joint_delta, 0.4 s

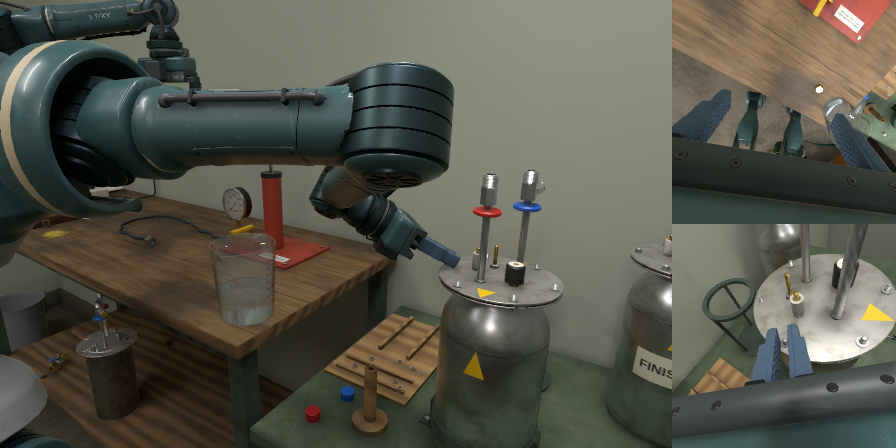R joints 47 96 -72 126 20 -87 -67, 356 -569 980, 33 -79 -51, -92 -40 2, 10. L joints 118 12 -97 72 -63 98 -120, 484 27 1175, 0 0 -100, 0 -100 0, 110. Torso joints 414. Base. Camera -316 -609 1231, 91 31 -29, 32 -95 0

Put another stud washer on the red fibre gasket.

R500500500498501502499515 B500500500
